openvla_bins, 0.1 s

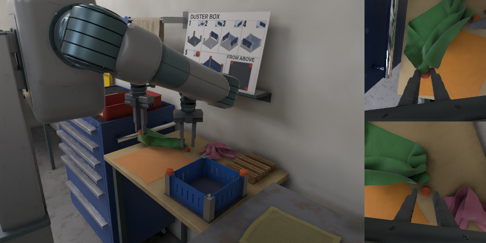R 25 106 1243, -1 94 35, 100 -2 8, 39. L -188 38 1208, -1 94 35, 87 18 -46, 25. Base. Camera 1428, 1 -93 -36

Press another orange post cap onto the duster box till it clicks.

127 131 129 128 128 128 78 128 128 128 128 128 128 30 128 128 128
